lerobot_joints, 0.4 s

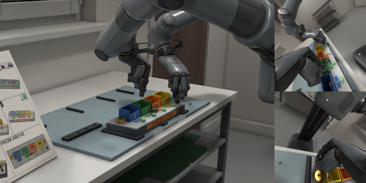R joints 94 58 -94 106 139 -74 -98, 437 -86 74, -1 0 -100, -87 50 0, 11, tips 17 33 124, 25 59 125, 6 61 125, -13 40 67. L joints 110 78 -127 110 -28 39 103, 477 118 122, 0 0 -100, -9 100 0, 0, tips 24 -44 81, 23 -47 124, 6 -44 75, -13 -40 67. Torso joints 516. Base. Camera -139 1297 476, 45 -85 -26, -88 -48 4
{"right_j1.pos": 94.1, "right_j2.pos": 58.0, "right_j3.pos": -94.3, "right_j4.pos": 106.0, "right_j5.pos": 139.1, "right_j6.pos": -73.8, "right_j7.pos": -98.2, "right_grip.pos": 11, "right_thumb_x.pos": 16.8, "right_thumb_y.pos": 32.7, "right_thumb_z.pos": 123.5, "right_index_x.pos": 24.6, "right_index_y.pos": 59.5, "right_index_z.pos": 124.6, "right_middle_x.pos": 5.6, "right_middle_y.pos": 60.6, "right_middle_z.pos": 124.6, "right_ring_x.pos": -13.1, "right_ring_y.pos": 40.0, "right_ring_z.pos": 66.8, "left_j1.pos": 110.3, "left_j2.pos": 78.0, "left_j3.pos": -126.8, "left_j4.pos": 109.6, "left_j5.pos": -28.0, "left_j6.pos": 39.0, "left_j7.pos": 102.7, "left_grip.pos": 0, "left_thumb_x.pos": 23.9, "left_thumb_y.pos": -44.0, "left_thumb_z.pos": 80.6, "left_index_x.pos": 23.5, "left_index_y.pos": -47.1, "left_index_z.pos": 123.8, "left_middle_x.pos": 5.6, "left_middle_y.pos": -44.1, "left_middle_z.pos": 75.1, "left_ring_x.pos": -13.1, "left_ring_y.pos": -39.9, "left_ring_z.pos": 67.2, "t1.pos": 516.0, "forward.pos": 0.0, "left.pos": 0.0, "turn_left.pos": 0.0}

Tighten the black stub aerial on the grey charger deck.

{"right_j1.pos": 93.9, "right_j2.pos": 59.2, "right_j3.pos": -94.5, "right_j4.pos": 107.0, "right_j5.pos": 139.1, "right_j6.pos": -71.5, "right_j7.pos": -95.8, "right_grip.pos": 0, "right_thumb_x.pos": 19.8, "right_thumb_y.pos": 58.2, "right_thumb_z.pos": 113.5, "right_index_x.pos": 23.6, "right_index_y.pos": 46.9, "right_index_z.pos": 119.9, "right_middle_x.pos": 5.6, "right_middle_y.pos": 47.7, "right_middle_z.pos": 119.1, "right_ring_x.pos": -13.1, "right_ring_y.pos": 40.0, "right_ring_z.pos": 63.9, "left_j1.pos": 110.3, "left_j2.pos": 77.9, "left_j3.pos": -126.8, "left_j4.pos": 109.6, "left_j5.pos": -28.0, "left_j6.pos": 39.0, "left_j7.pos": 102.7, "left_grip.pos": 0, "left_thumb_x.pos": 24.0, "left_thumb_y.pos": -44.3, "left_thumb_z.pos": 80.0, "left_index_x.pos": 23.7, "left_index_y.pos": -47.1, "left_index_z.pos": 124.0, "left_middle_x.pos": 5.6, "left_middle_y.pos": -44.1, "left_middle_z.pos": 75.0, "left_ring_x.pos": -13.3, "left_ring_y.pos": -39.6, "left_ring_z.pos": 67.6, "t1.pos": 516.0, "forward.pos": 0.0, "left.pos": 0.0, "turn_left.pos": 0.0}
